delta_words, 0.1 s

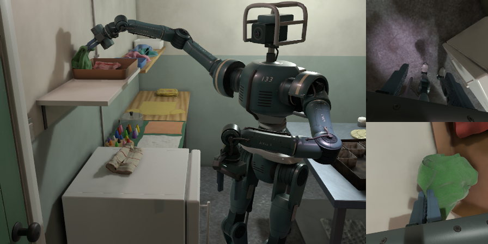R -459 209 1740, -83 55 7, 54 84 -5, 4. L 156 617 1088, 0 100 0, -65 0 76, 67. Base. Camera 773, 0 32 95, 100 0 0

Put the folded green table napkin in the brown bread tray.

R right 7 down 13 tipright 2 open 2 L right 0 B500500500
